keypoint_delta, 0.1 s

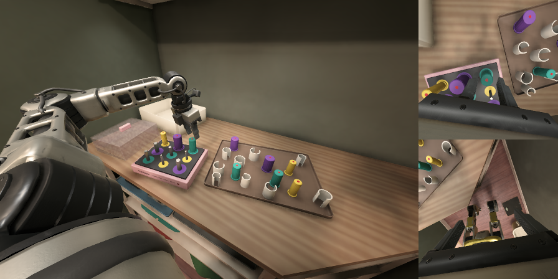R 284 164 23, 0 100 0, 72 0 -70, 110. L -67 297 486, 18 97 18, 69 0 -72, 40. Base. Head 44 34. Camera 434, 0 56 83, 100 0 0

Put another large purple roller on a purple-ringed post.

R500500500 L529476511500500498500500498 B500500500
